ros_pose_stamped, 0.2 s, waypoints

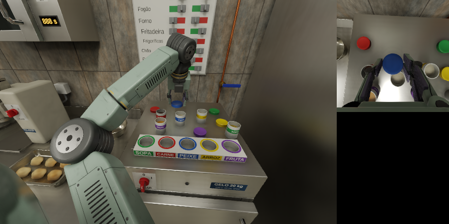R 688 314 101, 35 23 -91, 54 -84 0, 52. Base. Camera 230 51 343, 71 49 -50, 56 -83 0
pose: {position: {x: 0.6878, y: 0.3143, z: 0.1009}, orientation: {x: -0.937, y: -0.275, z: -0.207, w: 0.063}}
gripper: {position: 0.0519}
base: {forward: 0.0000, left: 0.0000, turn_left: 0.000}

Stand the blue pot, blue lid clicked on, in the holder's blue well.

pose: {position: {x: 0.6820, y: 0.3025, z: 0.0994}, orientation: {x: -0.937, y: -0.279, z: -0.202, w: 0.061}}
gripper: {position: 0.0419}
base: {forward: -0.0004, left: -0.0003, turn_left: 0.000}
